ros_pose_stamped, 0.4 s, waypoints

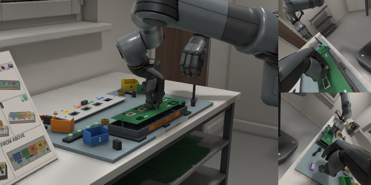R 455 -260 118, 0 1 -100, 9 100 1, 26, tips 17 25 124, 25 68 124, 6 68 125, -15 69 121. L 468 59 75, 1 -2 -100, 9 100 -2, 7, tips 17 -36 123, 25 -60 124, 6 -60 124, -14 -42 57. Base. Camera -139 1297 476, 45 -85 -26, -88 -48 4
right_pose: {position: {x: 0.4552, y: -0.2595, z: 0.1182}, orientation: {x: -0.047, y: -0.999, z: -0.005, w: 0.001}}
right_gripper: {position: 0.0258}
right_thumb: {thumb_x: 0.0171, thumb_y: 0.0255, thumb_z: 0.1237}
right_index: {index_x: 0.0254, index_y: 0.0677, index_z: 0.1245}
right_middle: {middle_x: 0.0056, middle_y: 0.0678, middle_z: 0.1246}
right_ring: {ring_x: -0.0145, ring_y: 0.0688, ring_z: 0.1212}
left_pose: {position: {x: 0.4678, y: 0.0588, z: 0.0748}, orientation: {x: 0.043, y: 0.999, z: -0.011, w: 0.005}}
left_gripper: {position: 0.0074}
left_thumb: {thumb_x: 0.0170, thumb_y: -0.0361, thumb_z: 0.1228}
left_index: {index_x: 0.0247, index_y: -0.0603, index_z: 0.1243}
left_middle: {middle_x: 0.0056, middle_y: -0.0599, middle_z: 0.1237}
left_ring: {ring_x: -0.0135, ring_y: -0.0424, ring_z: 0.0567}
base: {forward: 0.0000, left: 0.0000, turn_left: 0.000}

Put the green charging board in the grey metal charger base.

right_pose: {position: {x: 0.4550, y: -0.2595, z: 0.1183}, orientation: {x: -0.047, y: -0.999, z: -0.005, w: 0.001}}
right_gripper: {position: 0.0263}
right_thumb: {thumb_x: 0.0172, thumb_y: 0.0251, thumb_z: 0.1237}
right_index: {index_x: 0.0253, index_y: 0.0681, index_z: 0.1242}
right_middle: {middle_x: 0.0056, middle_y: 0.0680, middle_z: 0.1247}
right_ring: {ring_x: -0.0150, ring_y: 0.0686, ring_z: 0.1212}
left_pose: {position: {x: 0.4678, y: 0.0590, z: 0.0688}, orientation: {x: 0.039, y: 0.999, z: -0.012, w: 0.006}}
left_gripper: {position: 0.0000}
left_thumb: {thumb_x: 0.0218, thumb_y: -0.0691, thumb_z: 0.1059}
left_index: {index_x: 0.0227, index_y: -0.0411, index_z: 0.1161}
left_middle: {middle_x: 0.0056, middle_y: -0.0434, middle_z: 0.1156}
left_ring: {ring_x: -0.0133, ring_y: -0.0416, ring_z: 0.0572}
